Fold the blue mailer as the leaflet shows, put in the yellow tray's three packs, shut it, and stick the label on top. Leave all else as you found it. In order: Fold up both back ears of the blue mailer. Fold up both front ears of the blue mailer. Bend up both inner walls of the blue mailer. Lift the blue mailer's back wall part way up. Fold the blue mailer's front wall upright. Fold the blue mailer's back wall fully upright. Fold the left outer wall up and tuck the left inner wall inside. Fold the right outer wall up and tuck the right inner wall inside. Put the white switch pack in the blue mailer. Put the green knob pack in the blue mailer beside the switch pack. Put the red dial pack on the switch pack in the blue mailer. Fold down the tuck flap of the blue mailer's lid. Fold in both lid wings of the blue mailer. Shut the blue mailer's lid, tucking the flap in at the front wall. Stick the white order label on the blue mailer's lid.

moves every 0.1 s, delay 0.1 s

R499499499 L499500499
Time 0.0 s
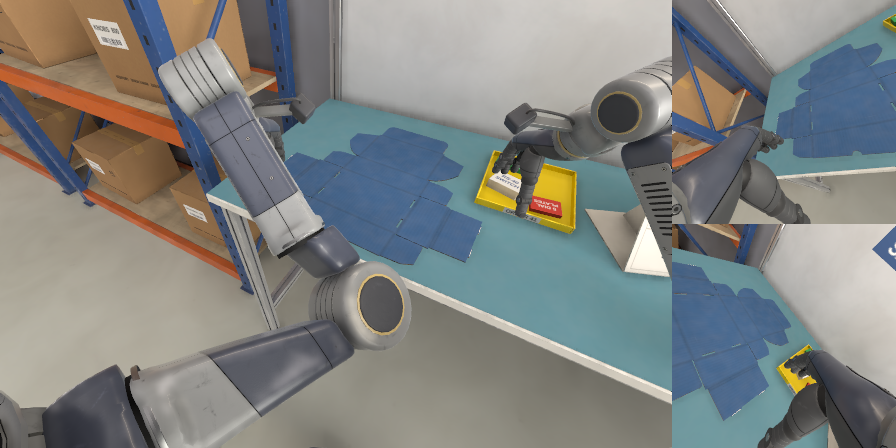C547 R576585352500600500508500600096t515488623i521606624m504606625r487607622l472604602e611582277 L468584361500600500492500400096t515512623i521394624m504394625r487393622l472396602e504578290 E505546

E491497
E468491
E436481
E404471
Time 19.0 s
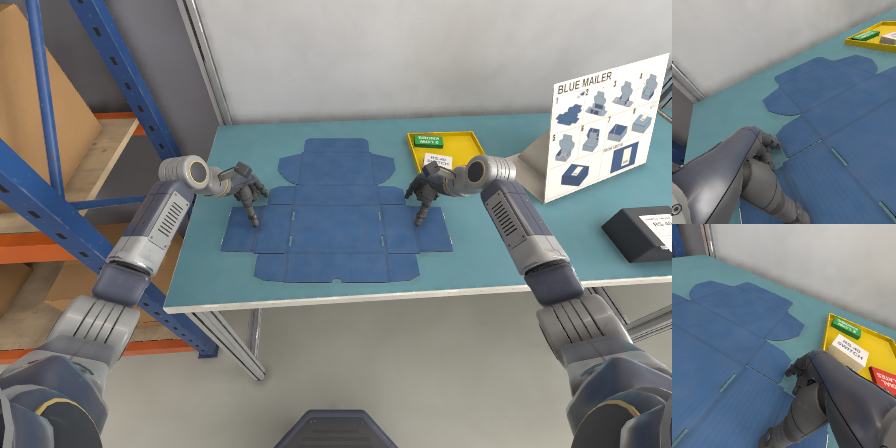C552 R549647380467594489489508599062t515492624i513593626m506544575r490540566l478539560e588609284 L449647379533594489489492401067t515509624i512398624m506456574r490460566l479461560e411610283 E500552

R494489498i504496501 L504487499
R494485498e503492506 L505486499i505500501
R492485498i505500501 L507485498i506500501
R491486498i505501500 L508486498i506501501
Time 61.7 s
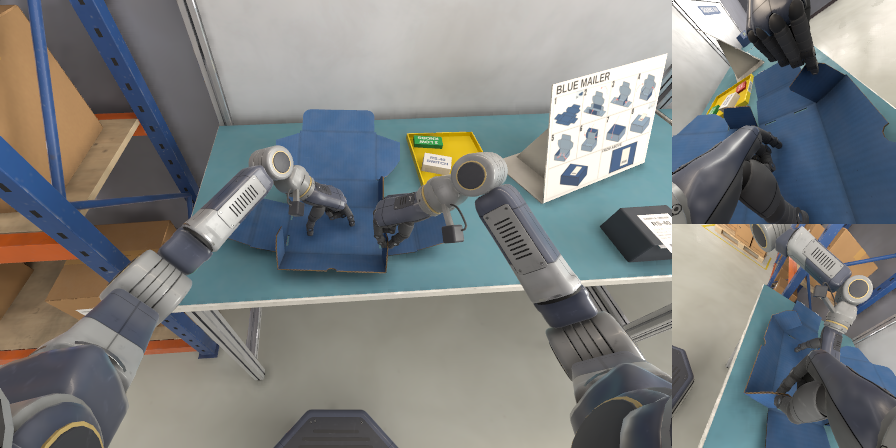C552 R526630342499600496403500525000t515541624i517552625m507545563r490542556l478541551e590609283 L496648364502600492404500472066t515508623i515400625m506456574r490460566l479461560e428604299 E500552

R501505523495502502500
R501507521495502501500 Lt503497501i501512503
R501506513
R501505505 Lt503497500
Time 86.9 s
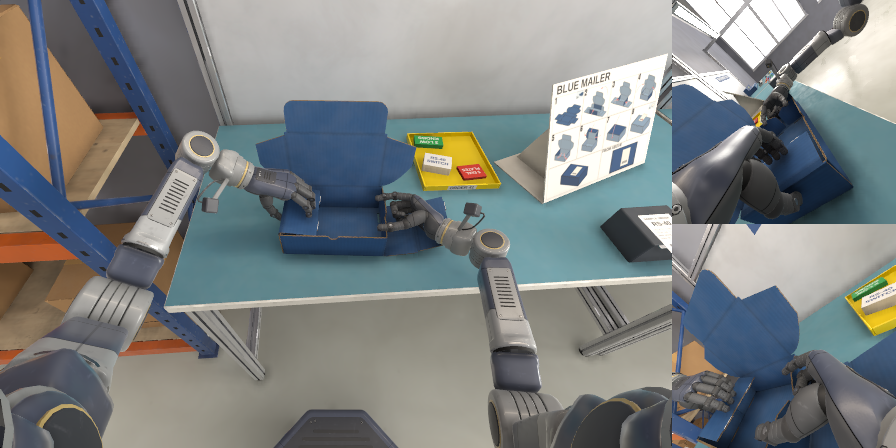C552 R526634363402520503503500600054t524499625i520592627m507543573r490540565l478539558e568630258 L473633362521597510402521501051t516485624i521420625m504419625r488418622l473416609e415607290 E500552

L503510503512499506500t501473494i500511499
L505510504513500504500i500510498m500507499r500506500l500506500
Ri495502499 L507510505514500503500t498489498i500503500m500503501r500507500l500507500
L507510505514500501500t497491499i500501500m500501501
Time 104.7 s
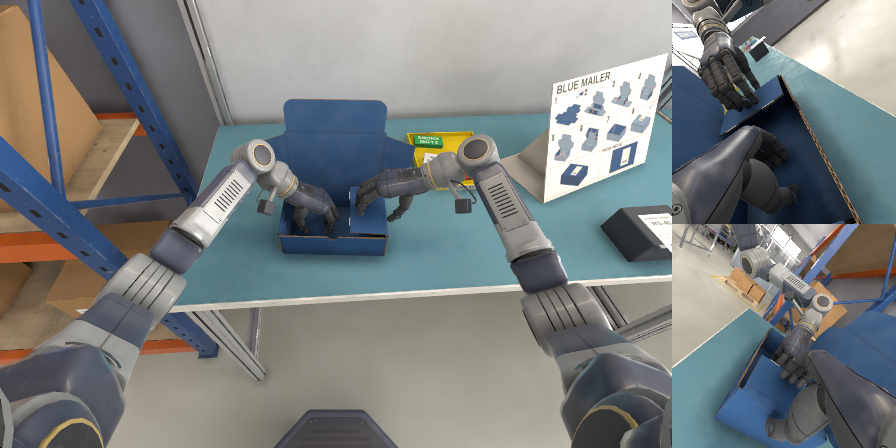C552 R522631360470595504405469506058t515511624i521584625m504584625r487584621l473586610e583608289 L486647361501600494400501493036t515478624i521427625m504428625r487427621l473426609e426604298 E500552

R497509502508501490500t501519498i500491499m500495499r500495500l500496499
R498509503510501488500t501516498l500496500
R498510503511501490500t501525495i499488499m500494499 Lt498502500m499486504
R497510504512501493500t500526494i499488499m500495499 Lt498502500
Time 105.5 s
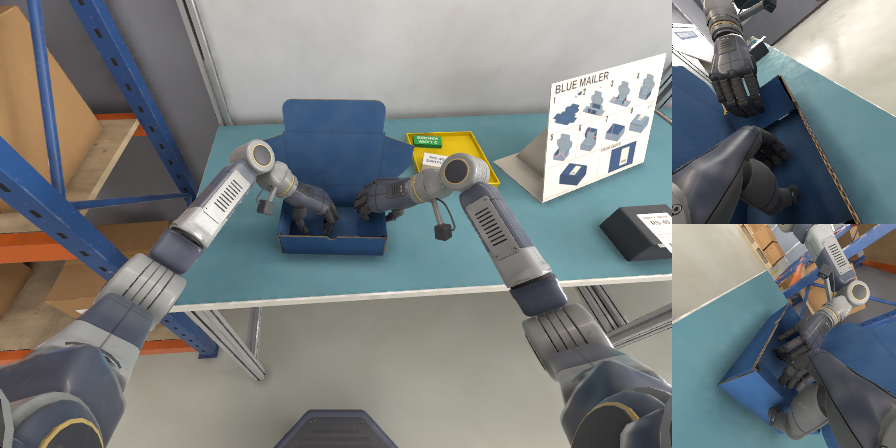C552 R523637364492592538401490503033t517523623i521570624m504573624r487574622l472576609e583615282 L486648362501600495400501493036t515479624i521427625m504429625r487427621l473426609e425604299 E500552

R497509506513499500500t499511498i500500501m500501500
R498509505512499501500t498508499i500502501 Lm500484504
R499508505512499501500t498505499m500502500
R499508505511499501500t499503500i500501500m500502501 Lm499484504
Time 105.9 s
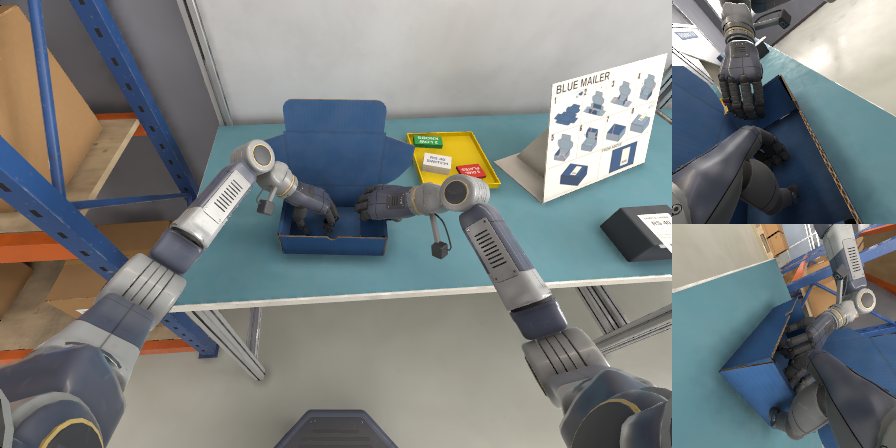C552 R523640366491583554401489500036t516523623i521573625m504574624r487573622l472575609e583619274 L486648362502600495400501493036t515479624i521427625m504428625r487427621l473426609e425604298 E500552

R500507504509499500500t500509498i500497499m500500501
R500506503505500498500t501514497i500494499m500498500
R501505502502502497500t502525493i500488497m500495498
R502504501501503496500t503528491i500486497m500494498
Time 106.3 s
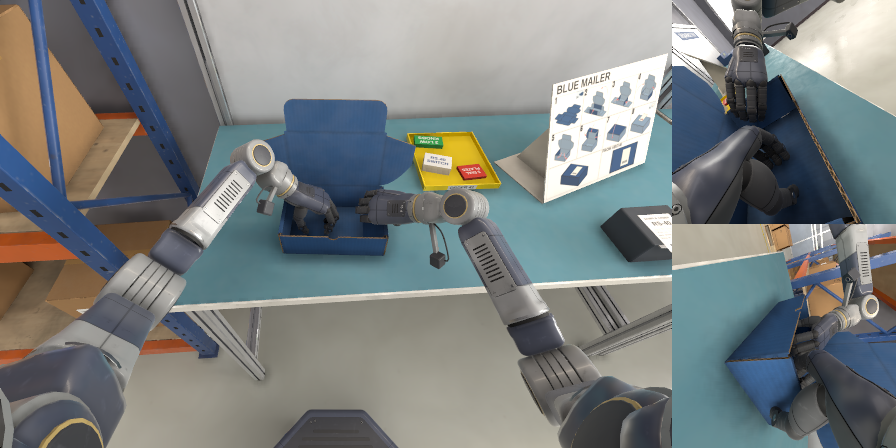C552 R524641367494578562400492500030t515527623i521571624m504572624r487573622l472575609e581622271 L486648362502600495400501493037t514479624i521427625m504427625r487427621l473426609e425604299 E500552

R502503501500504496500t503530490i499483496m500491498r500498500l500498500
R500502500499503496500i499485496m500492499r500494500l500493500
R500502500i499482495m500493499r500493500l500493500
R501501501500500501500t504525490i500479494m500493499r500493500l500493500
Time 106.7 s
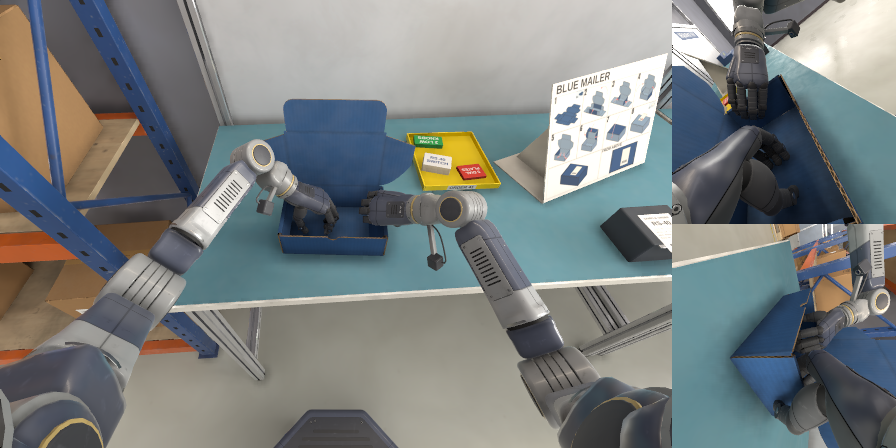C552 R526642367500578562400497504018t515534622i520568624m504566623r487568622l472570609e581622270 L486648361502600494400501493037t514479624i521427625m504427625r487427621l473426609e426604298 E500552

R502501501500498503500t505526489 Lt499501501
R503500501500496505500t505527489m500493499r500497500l500496500
R503499501500495506500t504528488i499479493m500492498r500497500 Lt500501501
R502499501500495506500 Lt500501500
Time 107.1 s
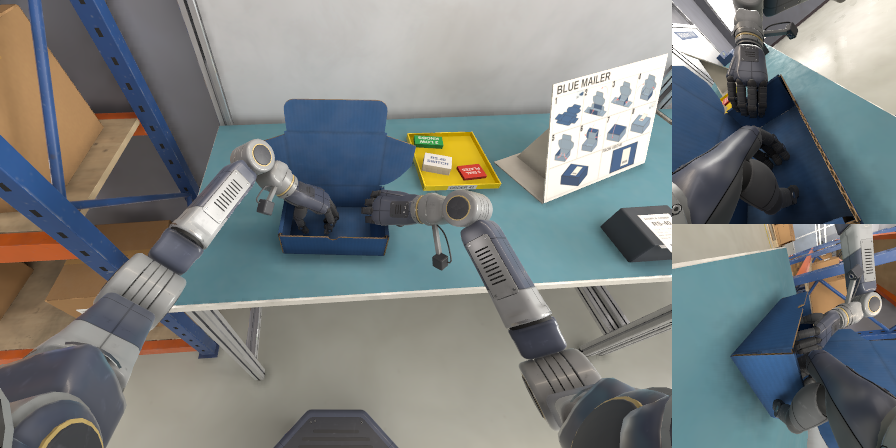C552 R527641367492578562400491499016t516535622i521567625m504565625r487563622l472565609e582622269 L486647361501600494400501493037t514479625i521427625m504427625r487427621l473426609e426604298 E500552

R502498501500495506500i499478492m500491496l500498500 Lm498486504
R501497500500496506500r501495498
R500496500500497505500t504526489i499480493m501491497r501494498l500498500 Lm498486504
R499496500501497504500t503525489i498484494l500498500
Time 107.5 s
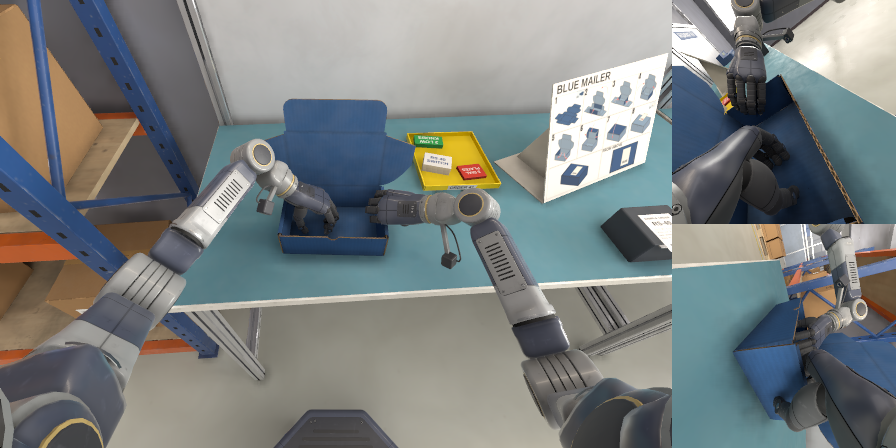C552 R527641367482577561402483493005t517539622i522558623m504559622r488560621l472563610e582622269 L486647361501600494400501494037t514480624i521427625m504428625r487427621l473426609e425604298 E500552

Rt503525488m500494498l501497499
Rt503526488i499486495m500493498l501496499 Lt500499500
Rt503527488r500496499 Lt501499500
Rl500498500
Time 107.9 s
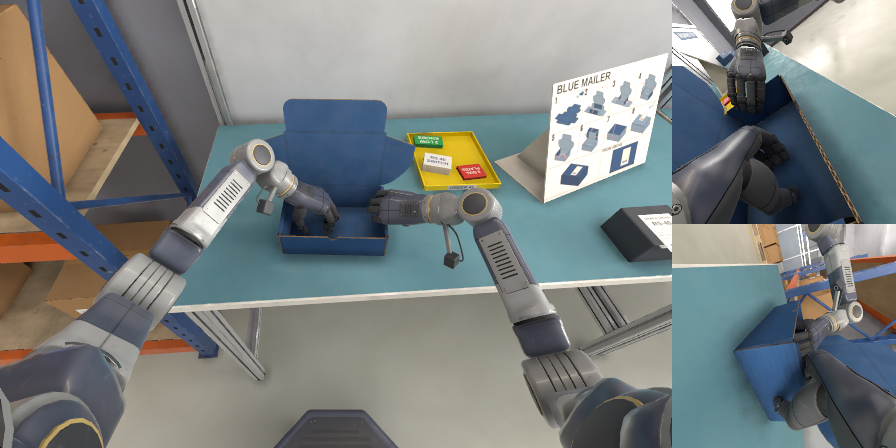C552 R527641367480576561402482491004t517538622i521557624m504558624r488559621l472562609e582622269 L486647361501600494400501494037t514480624i521427625m504428625r487427621l473426609e425604298 E500552

Rm500494497
R498497500r500496498l500497499
hold
Lt501498500
hold
Rt501521491i499491496m501495497r500497499l501498500
Rt500515494i499494497m500497498r500498500 Lt502498500
R498498500t500511496i499496498
R498500500500501500500t499509497i500497499m500498499
R498503500500502498500t499507498i500498500m500499499 Lt502497500
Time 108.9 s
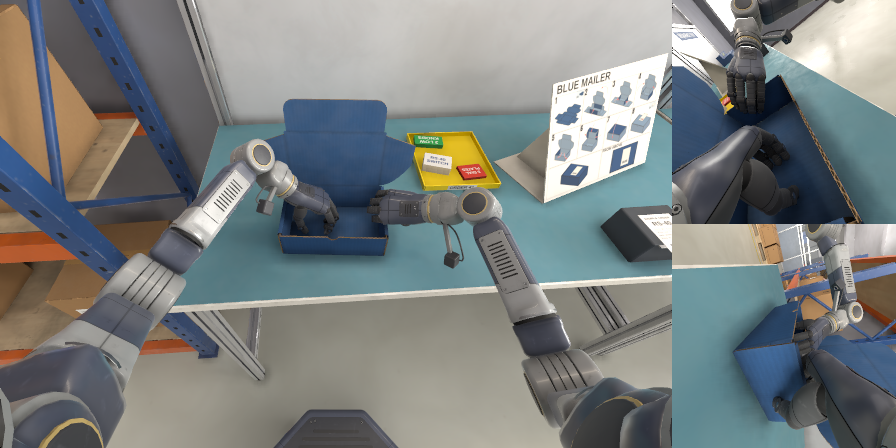C552 R527641367480577561402482491006t517537623i521557624m504558623r487559622l472561610e582622269 L486647361501600494400501494037t514479624i521427625m504428625r487427621l473426609e425604298 E500552

R497506500500503497500t499506499i500499500
R498510500500503497500t500505499
R498512501499503497500t501505499i500500499l500499500
R498512501499503497500t503506498r500499500
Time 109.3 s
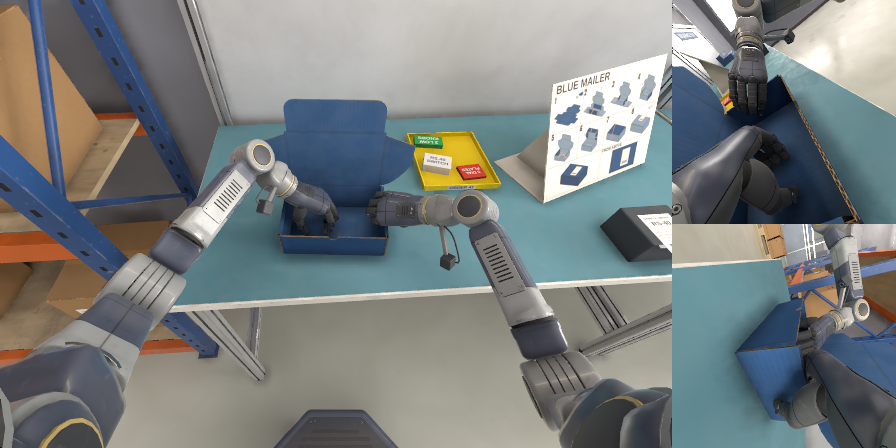C552 R527643367486577562401486495007t514536624i521557624m504558623r487559621l472560609e581622269 L486648362502600495400501494037t514479624i521427625m504427625r487427621l473426609e426604299 E500552

R498510500t503505498i500501500m500500501 Lt503498500
R499511500
R499513500i500500501
R500514500t501506498i500499500m500501501l500499500e500501497 Lm498487504
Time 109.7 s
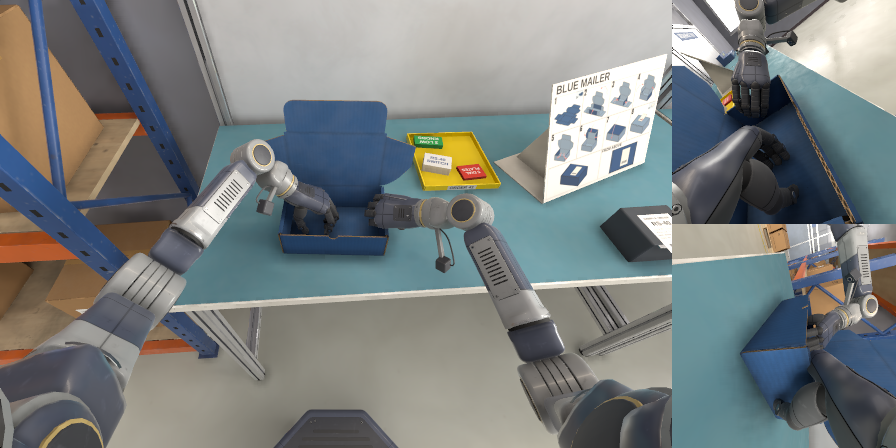C552 R527645367489578562401488498009t514535624i521559624m504558624r487558622l472560610e581623269 L486648362502600495400501494036t515478624i521427625m504427625r487427621l473426609e426604299 E500552

R500516500
R500517500l500499500 Lm499488504
R500517501r500499500
R500517501
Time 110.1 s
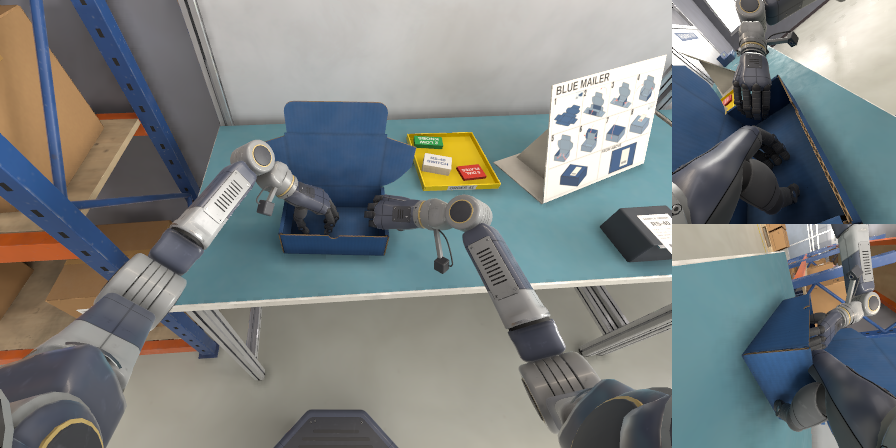C552 R527646367490579561401488499009t513535623i521557624m504559625r487558622l472559610e582622270 L486648362502600495400501493036t516478624i521427625m503426625r487427621l473426609e426605299 E500552

Rm500501500
Rt503504499i500502500m500502500r500501500l500501500 Lt501500500m500489504
Rt503497500i500507501m500506500r500505500l499506500
Rt502490501i500512502m500510501r500509500l500508500
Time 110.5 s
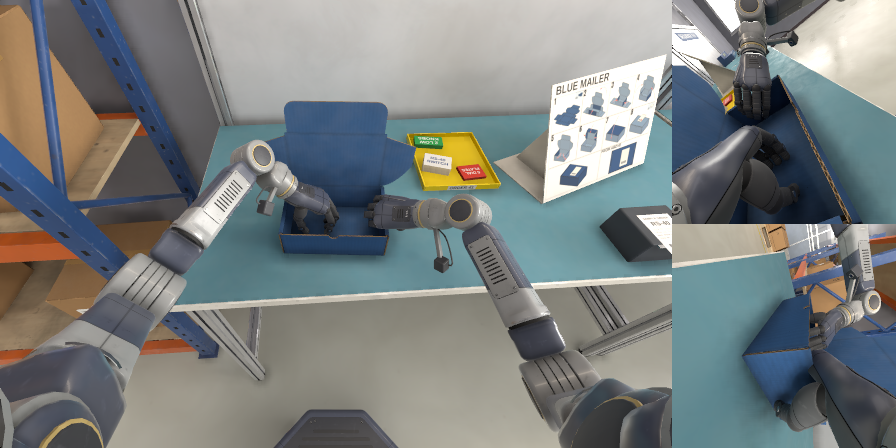C552 R527646367490579560401488499012t513534623i521560624m504562625r487559622l472561610e582622270 L486648362502600495400502493036t516478624i521427625m504426625r487427621l473426609e426605299 E500552

Rt502489501i500511501m500509501r500509500l501512500
Rt500491501r500509500l501509500 Lt500500501m500490504
hold
Rm500501500 Lt499501500
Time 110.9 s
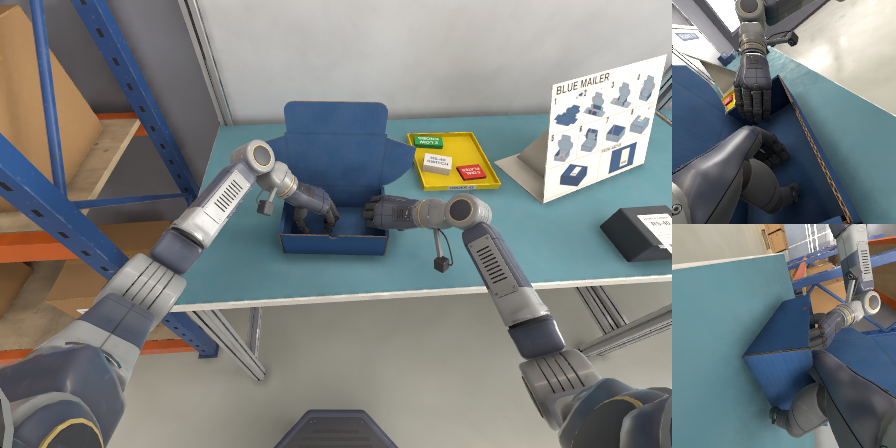C552 R527646367489580559401487498033t515523625i521571625m504571626r487570622l472573610e582622270 L486648362502600495400502493036t516478625i521427625m504427626r487427621l473426609e426605299 E500552

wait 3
Lm499490503
Lt498501500
R502514502
R502511502 Lm500491503
R502505502
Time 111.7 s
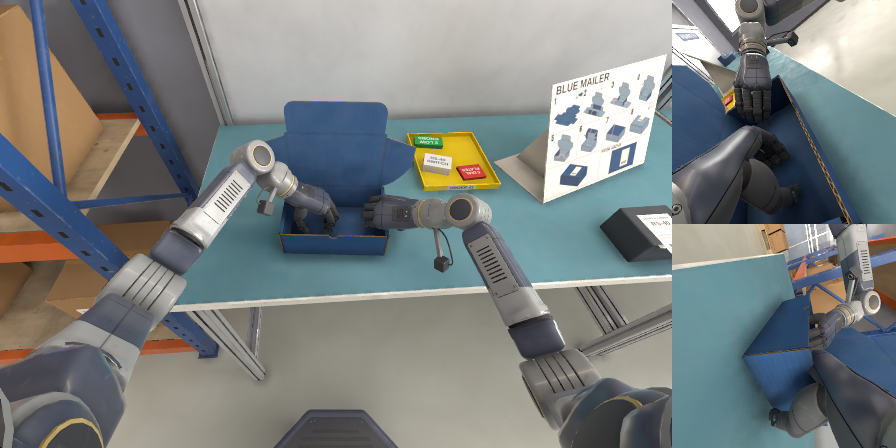C552 R527646367489580559401488498034t515522625i521571625m504571626r487571622l472573610e582622270 L486648362502600495400502493036t516478624i521427625m504427625r487427621l473426609e426605299 E500552

R502497501
R501488501502500499500
R500480499498501498500 Lt497501500
R499476497494502496500 Lt497500500
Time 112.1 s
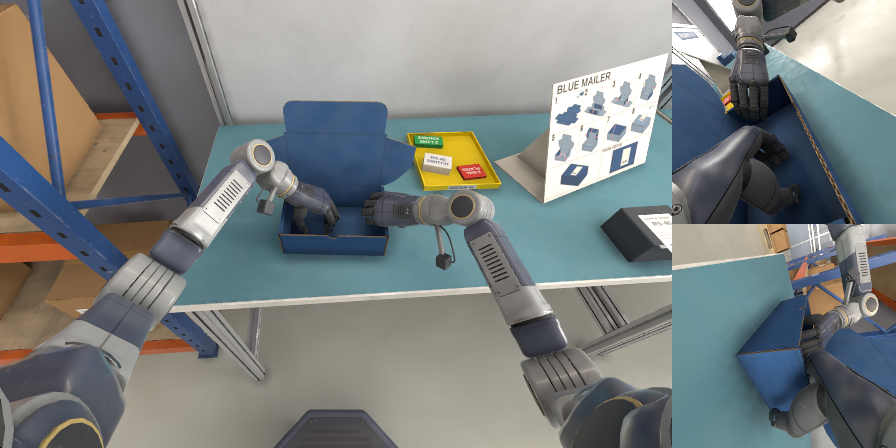C552 R527641366491580559401490498034t515522625i521571625m504571626r487571622l472573610e583620271 L486648361501600494400501493037t516479624i521427625m504428625r487427621l473426609e426604298 E500552

R499476496490504495500i500501500r500501500l500501500
R499477496487504495500t500499500m500501500l500502500 Lt496500500
R500478496486504495500r500501500
R501481497485503497500
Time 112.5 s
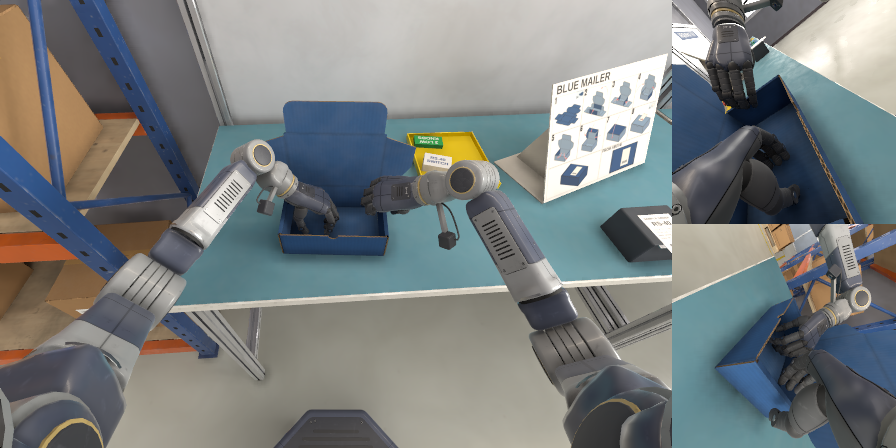C552 R527630364501590543400498505035t515522625i521572625m504572626r487572622l472575610e586612281 L486648361502600494400501493037t516479624i521427625m504428625r487427621l473426609e426604298 E500552

R501485497484501499500 Lm499490504
R502487497483500500500
R502488497483500501500e501478521 Lt496499500
R502489498484500501500 Lt497499500
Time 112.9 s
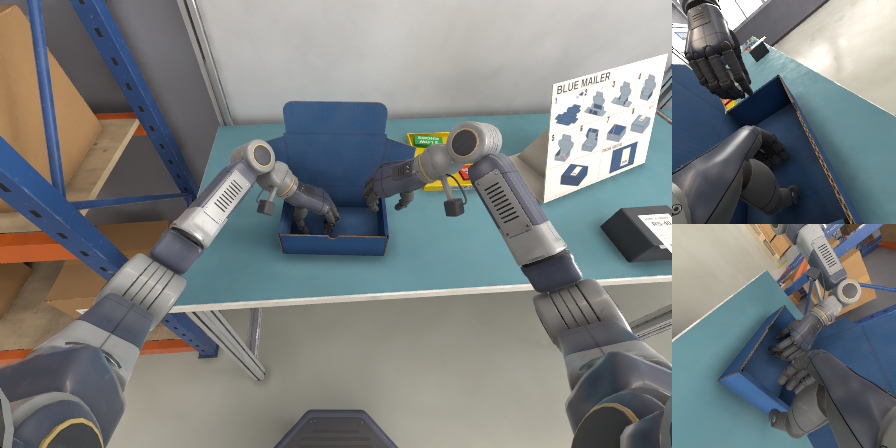C552 R528624361502598519400500507036t515521625i521572625m504572626r487573622l472575610e587603292 L486648361502600494400501493037t514479624i521427625m504428625r487427621l473426609e426604298 E500552

R502490498486500501500
R502492498489500501500
R501494499492500500500
R501497500495500500500 Lt499499500
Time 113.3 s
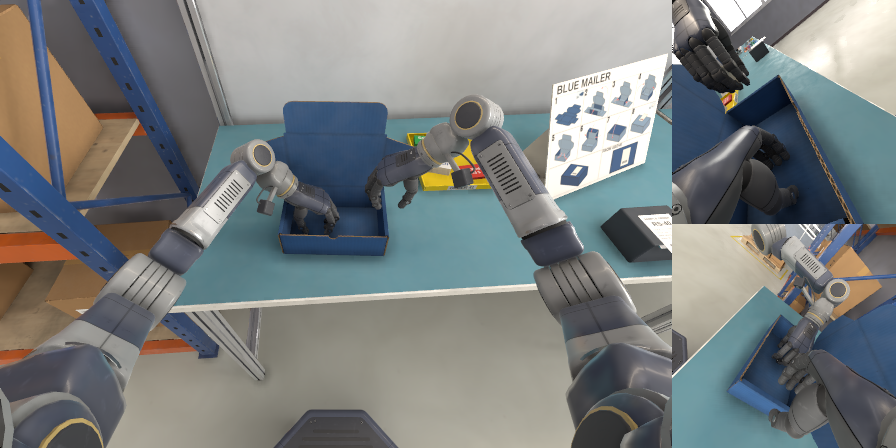C552 R528620359501600502400500506036t515521625i521572625m504572626r487573622l472575610e586597297 L486648361501600494400501493036t513479624i521427625m504428625r487427621l473426609e426604298 E500552

hold
hold
Lt500499500
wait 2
R501501500 Lt501499500
R501502500
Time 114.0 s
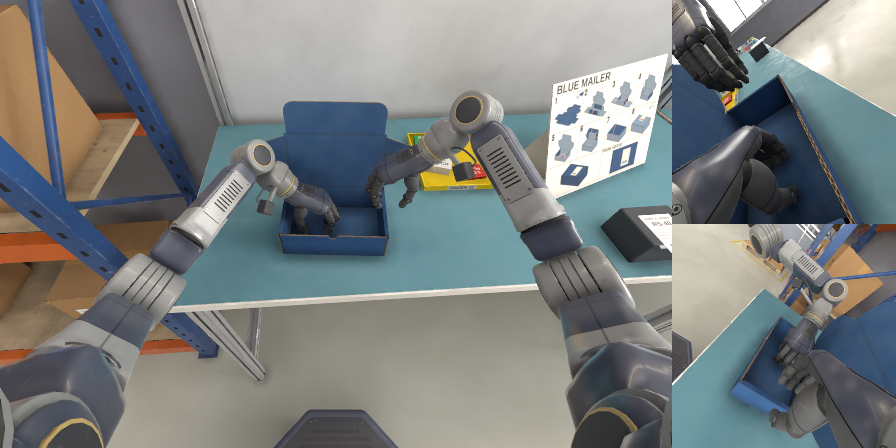C552 R529620359500600500400500506036t515521625i521572625m504572626r487573622l472575610e585597297 L486648361502600494400501494036t514479624i521427625m504428625r487427621l473426609e426604298 E500552

hold
hold
L499510498t502499501m499489504
R501499500500502500500 L499506498
R501498499500505500500 L499498498e498496503
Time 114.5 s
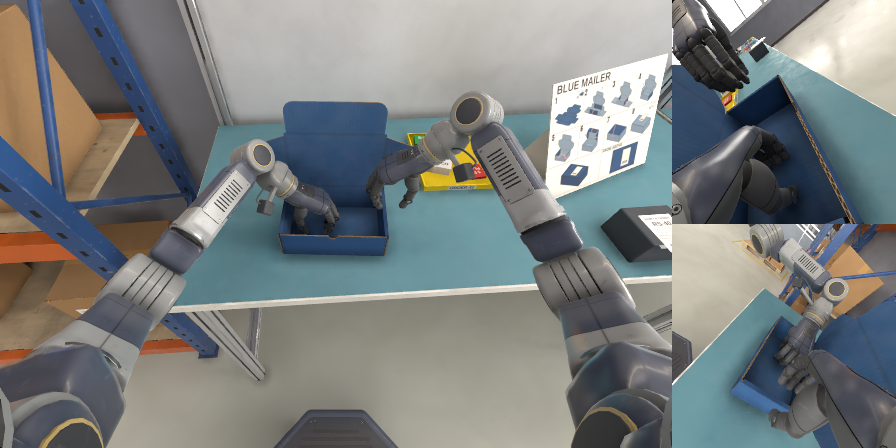C552 R529620359500600500400500508036t515521625i521572625m504572626r487573622l472575610e586597297 L486647361501600494400501494036t514478625i521427625m504427626r487427621l473426609e426604298 E500552

R502497498500510500500 L500484498t502500500m499490503e496491506
R503496497500513500500 L501470498t500501500
R505495496500515500500 L500461498t499501499m500506498
R504494495500517500500 L499459498m501509497
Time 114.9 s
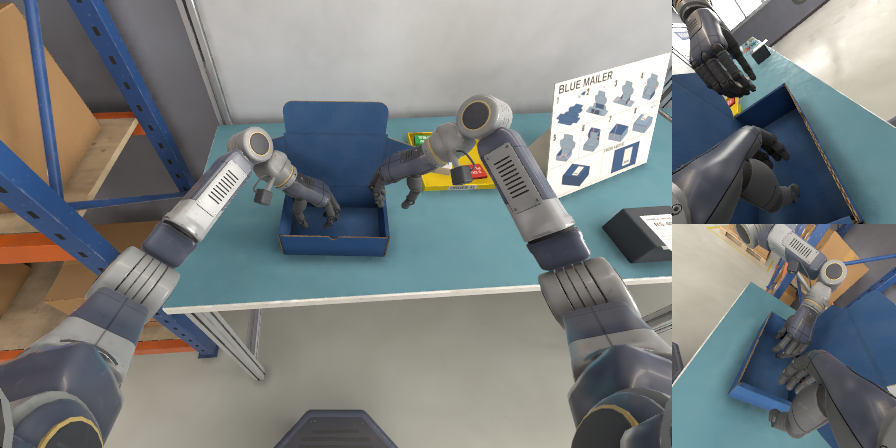C552 R530619358500600500403500526036t515521625i521572625m504572626r487573622l472575610e588600292 L486636360500600493400500493041t515479625i521427625m503419628r487427621l473426609e423600299 E500552

R504494495501517500500 L497462496500498500500m501508497
R504495496501517500500 L493465493500495500500
R504496497500517500500e505504492 L486469488500491500500m500502499
R503495497500516500500e505502494 L480474483501487501500
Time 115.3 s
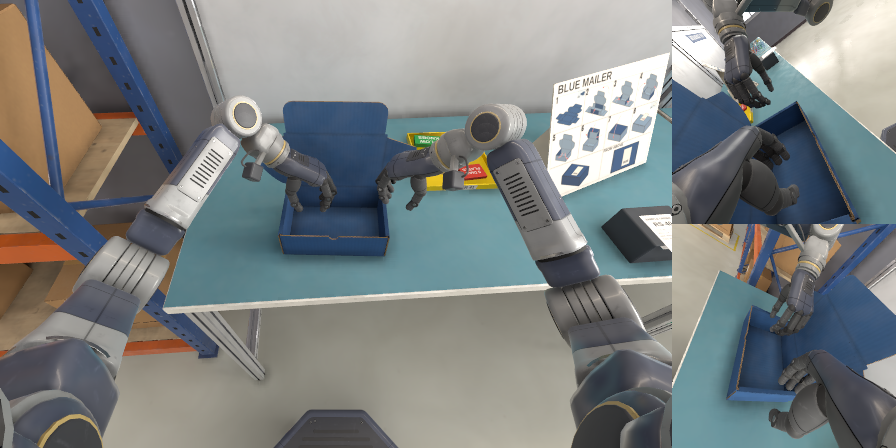C552 R532617357500600500414500551036t515521625i521572625m504572626r487573622l472575610e590603288 L483621357501600494401500486037t515479624i521427625m504427625r487427621l473426609e419598299 E500552

R504495496500516500500 L476477479501484501500e475506482
R504495496500517500500 L474478477501482500500
R503495496500516500500 L473479477501482501500
R503496497500514500500 L474478478501482501500
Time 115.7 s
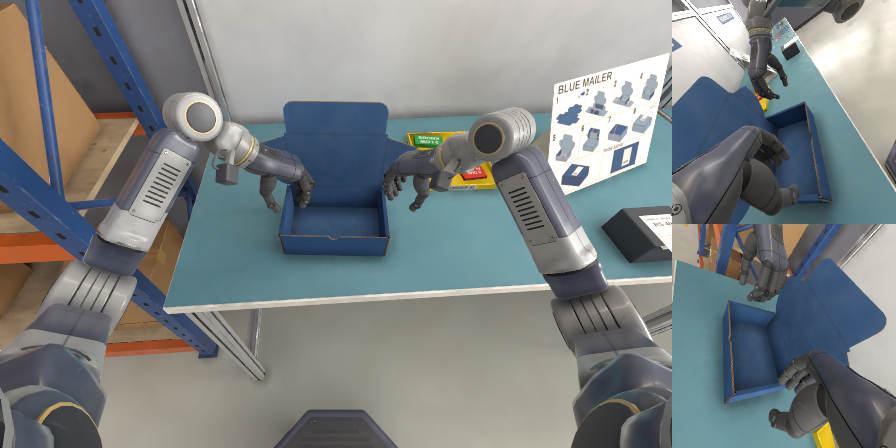C552 R534615356500600500429500571036t515521625i521572625m504572626r487573622l472575610e591605285 L472610348501600496408499460037t515479624i521427625m504428625r487427621l473426609e409601290 E500552

R503497498500510500500 L475478478500482501500
R502498498500506500500 L475479478500482501500
R501499498500503500500 L474479478501482501500
L474478477501482501500
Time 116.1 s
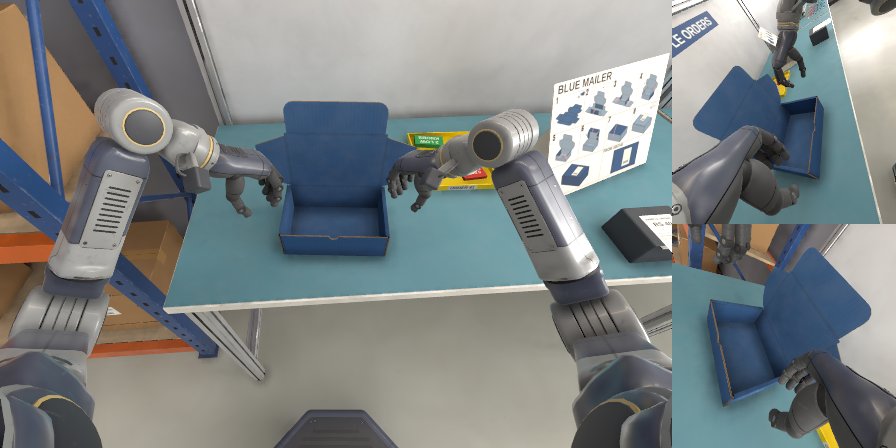C552 R535614355500600500438500578036t515521625i521572625m504572626r487573622l472575610e591605284 L460601339501600498423499436037t515479624i521427625m504428625r487427621l473426609e402603283 E500552

L475479478501483501500e482492488
L478481480501485501500e476484487
L484486485500489500500e479484489
L490491490500493500500e487489493
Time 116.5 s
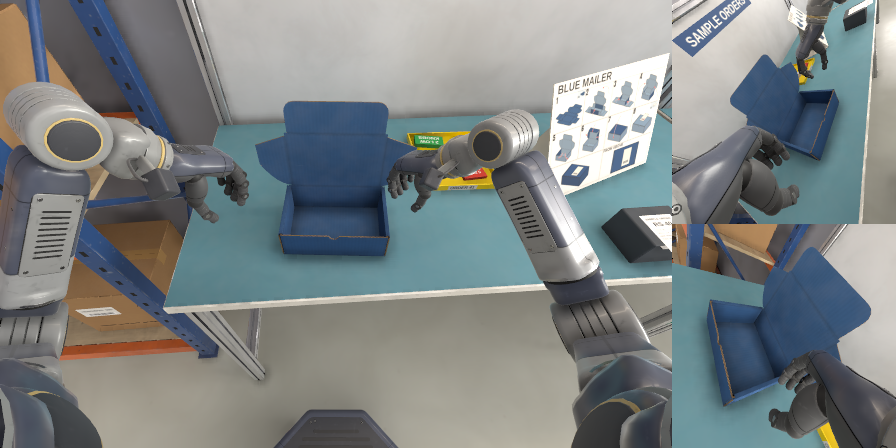C552 R535614355500600500438500578036t515521625i521572625m504572626r487573622l472575610e591605285 L451593331500600500440500420037t515479624i521427625m504428625r487427621l473426609e393598277 E500552

L495495495500496500500e494494497
hold
hold
hold
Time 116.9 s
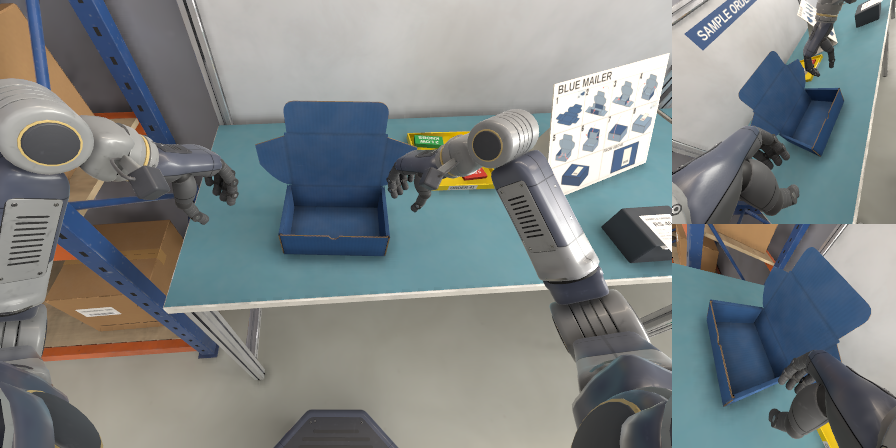C552 R535614355500600500437500578036t515521625i521572625m504572626r487573622l472575610e591605285 L449592329500600500443500418037t515479624i521427625m504428625r487427621l473426609e391596276 E500552

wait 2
R500499498
R500498497 L501498498
hold
L500499498
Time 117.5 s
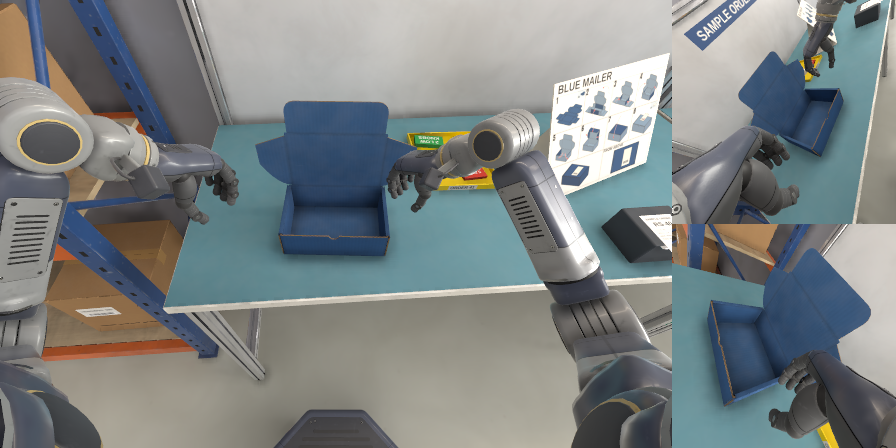C552 R535613355500600500437500578036t515521625i521572625m504572626r487573622l472575610e591605284 L449591329500600500443500418037t515479624i521427625m504428625r487427621l473426609e391596276 E500552

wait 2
Ri500501501
Rt500495501i499507502m500494497r500498499
Rt500484502i497518502m501479483r501483490l502492498
Rt501474500i496524500m502475466r502471473l506471485
Rt501473497i496525496m502480459r502472455l507465467
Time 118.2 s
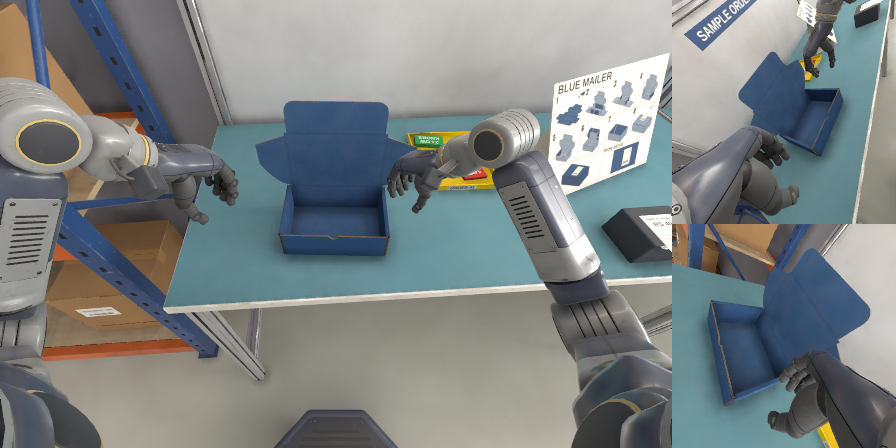C552 R535613355500600500437500578045t514511626i519585628m504557615r488561615l474569608e591605284 L449591329500600500443500418037t515479624i521427625m504428625r487427621l473426609e391596276 E500552

Ri497516496m501491471r502486456l504476456
Rm501497486r501496477l501493467
Rm500499494l500500486
Rm500501495r500500498
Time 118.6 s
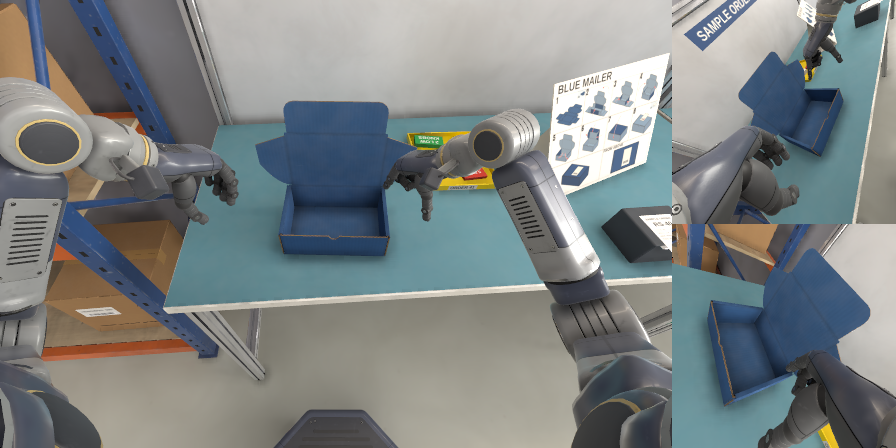C552 R535613355500600500437500578070t515489623i515604624m506543578r490539569l479539563e591605284 L449591329500600500443500418037t515479624i521427625m504428625r487427621l473426609e391596276 E500552

Rt500499500m500501497r500501496l500500497
R501498499r500501497l500500498 L500498499
R501493499e501491501 L500492499e500492501
R500486499l500500499e501484501 L501486499e500485501
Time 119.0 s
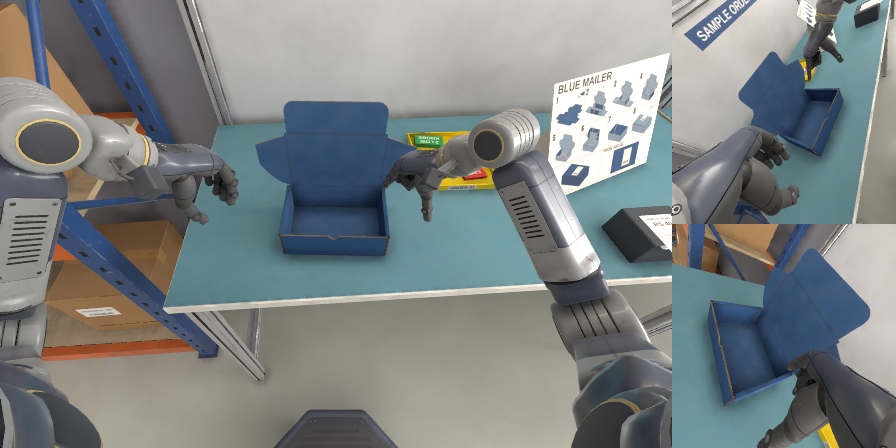C552 R535613355500600500437500578072t515487623i515605624m506544574r490540566l479539560e592604285 L449591329500600500443500418037t515479624i521427625m504428625r487427621l473426609e391595276 E500552

R500483499e499482501 L501483498e501483500
R500487498e499486500 L500487498e501487500
R500494498e499493500 L500494499
hold
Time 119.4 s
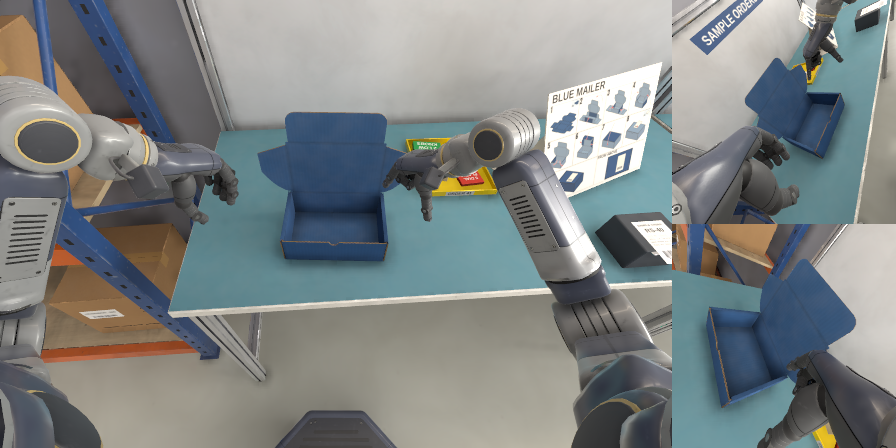C552 R535613355500600500437500578072t515488623i515605624m506544574r490540566l478539559e592605284 L449591329500600500443500418037t515479624i521427625m504428625r487427621l473426609e391596276 E500552

hold
hold
Re511488502
R500498499e522477502
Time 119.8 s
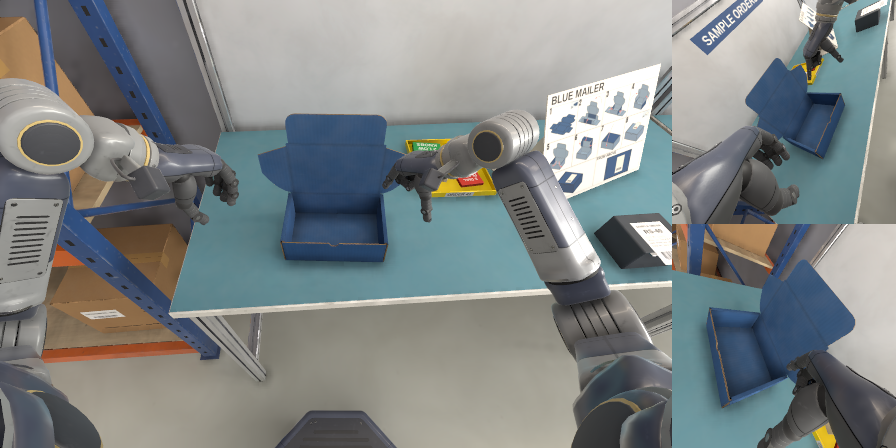C552 R535614355500600500437500578072t515488623i515605624m506544574r490540566l478539559e594603284 L449591329500600500443500418037t515479624i521427625m504428625r487427621l473426609e391596276 E500552

Re525471501
Re523469501
R501500499e522466501
Re520466500
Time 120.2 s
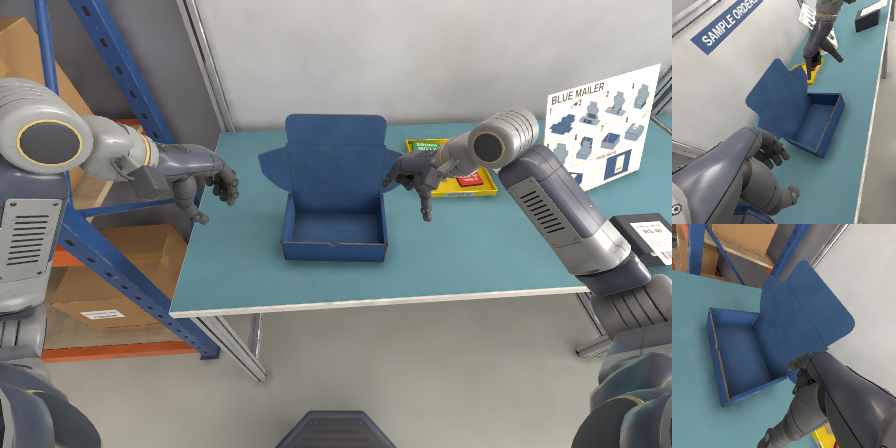C552 R535613355500600500437500578072t515488623i515605624m506544574r490540566l478539559e605589285 L449591329500600500443500418037t515479624i521427625m504428625r487427621l473426609e391596276 E500552

Re517463501
Re513462502
Re510462502
hold
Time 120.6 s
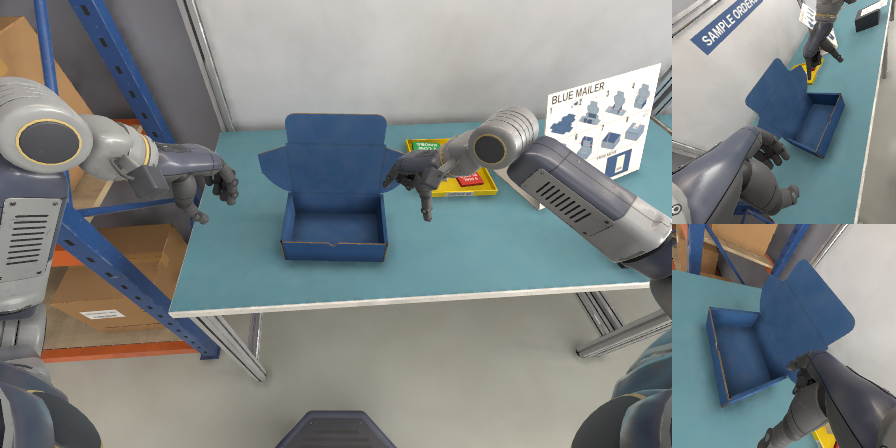C552 R535613355500600500437500578072t515488623i515605624m506544574r490540566l478539559e611573285 L449591329500600500443500418037t515479624i521427625m504428625r487427621l473426609e391596276 E500552

hold
R500499499500500500500
hold
hold
R503500496500502500500
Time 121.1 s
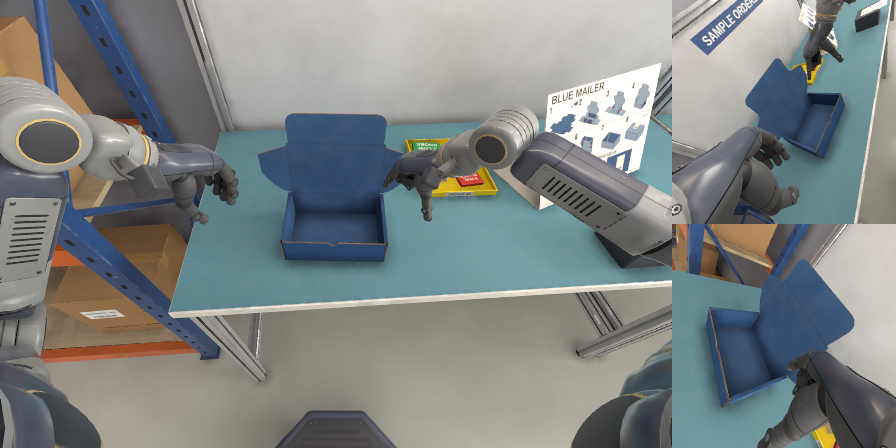C552 R535613355500600500438500578072t515488623i515605624m506544574r490540566l478539559e611571285 L449591329500600500443500418037t515479624i521427625m504428625r487427621l473426609e391596276 E500552

R507501494500504500500t500504501i500496501
R514502495500508500500t500512501i500488501
R522503498500512500500i500488501e508498488
R528504501500514500500t500503501i500498501e509498486
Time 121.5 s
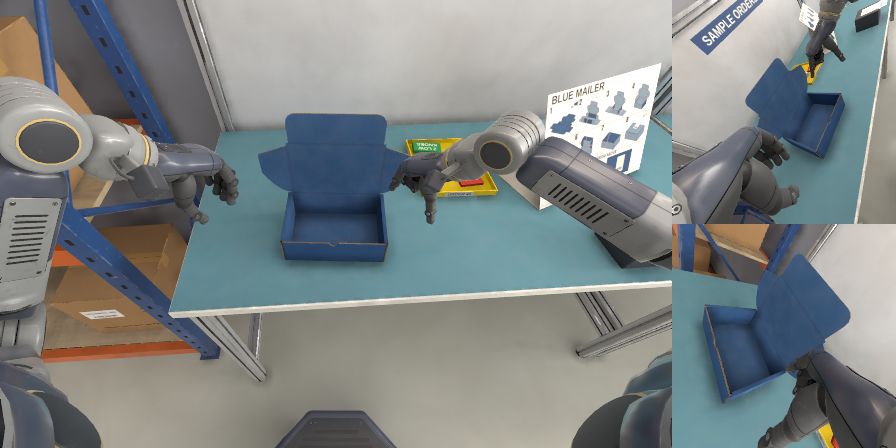C552 R540614353500600500445500584059t515496624i515596626m506544574r490540566l478539559e614571280 L449591329500600500443500418037t515479624i521427625m504428625r487427621l473426609e391596276 E500552

R531504503500516500500t500508501i500495501m500500498r500500498l501501499e508500486
R532504505500517500500t500502500i500500499m500500499r500500499l501500500e506502488
R532504505500517500500t500507500i500494500m500500499l500500499e505501489
R532505504500517499500t500506500i500495499m500500497r500500497l500500497
